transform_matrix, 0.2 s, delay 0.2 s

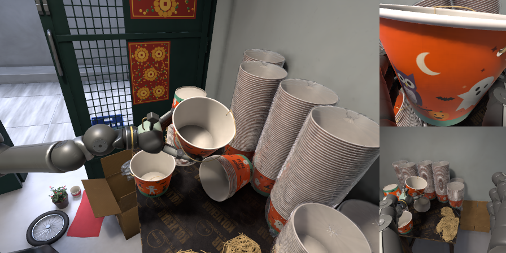R 465 -13 644, 56 82 -7, 83 -56 0, 126, tips 0 -75 145, 23 74 147, 0 74 147, -23 74 147. L 540 529 346, 69 72 -8, 64 -66 -41, 124, tips 0 75 145, 23 -70 147, 0 -66 147, -23 -63 147. Camera 738 102 716, -35 73 -59, 87 48 8
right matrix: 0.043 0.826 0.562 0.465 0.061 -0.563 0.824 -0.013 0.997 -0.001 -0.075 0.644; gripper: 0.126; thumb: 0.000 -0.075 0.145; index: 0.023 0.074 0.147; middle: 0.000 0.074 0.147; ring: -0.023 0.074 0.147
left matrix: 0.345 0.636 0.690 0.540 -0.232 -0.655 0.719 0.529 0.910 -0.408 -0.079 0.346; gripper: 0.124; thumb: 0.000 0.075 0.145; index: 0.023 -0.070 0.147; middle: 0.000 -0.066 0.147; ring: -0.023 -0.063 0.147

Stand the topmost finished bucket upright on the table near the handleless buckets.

right matrix: 0.042 0.827 0.561 0.465 0.061 -0.563 0.824 -0.014 0.997 0.000 -0.074 0.644
left matrix: 0.099 0.729 0.678 0.567 0.025 -0.682 0.730 0.503 0.995 -0.055 -0.086 0.242; gripper: 0.109; thumb: 0.000 0.071 0.147; index: 0.023 -0.068 0.148; middle: 0.000 -0.062 0.148; ring: -0.023 -0.061 0.148
